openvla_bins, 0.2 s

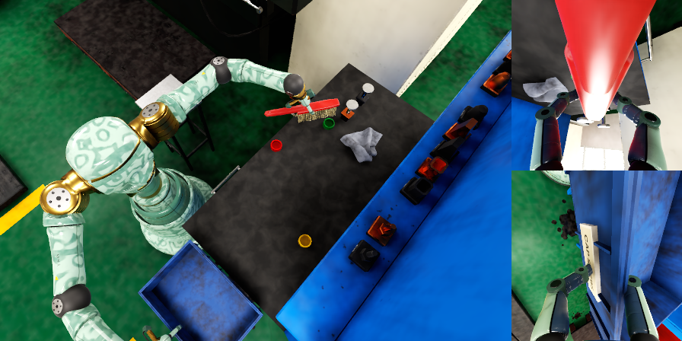R -227 464 837, 33 -3 94, 59 -77 -24, 0, tips 0 -5 94, 0 4 95. L 203 -233 1050, 49 21 85, -21 -91 35, 29, tips 0 19 95, 0 -21 96. Camera 1822, 0 -35 -94

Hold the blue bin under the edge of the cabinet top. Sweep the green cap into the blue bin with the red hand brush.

128 139 148 128 128 128 0 128 128 128 128 128 128 128 116 133 128 131 137 45 128 128 128 128 128 128
